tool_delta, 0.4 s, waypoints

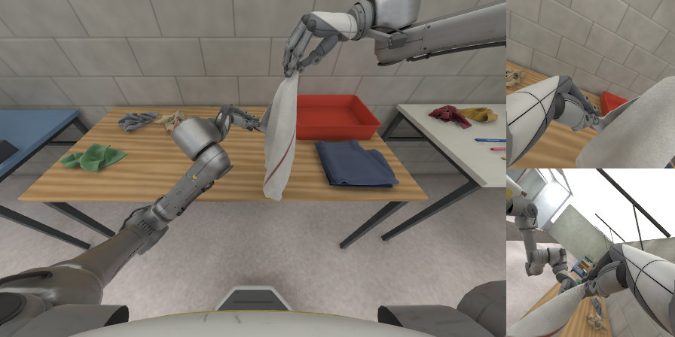R 91 151 446, -57 82 0, -81 -56 -18, 0, tips 18 47 134, 26 55 136, 9 53 136, -11 51 132. L 4 314 474, 80 48 35, 35 10 -93, 0, tips 17 -42 135, 25 -53 135, 9 -52 136, -12 -52 131. Base. Head 0 49. Camera 623, 0 75 66, 100 0 0

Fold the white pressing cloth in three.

R499493502500492520500t504534482i493478489m497489494 L500494485501491507501t505462481i494520491m497511493r500500500 B500500500
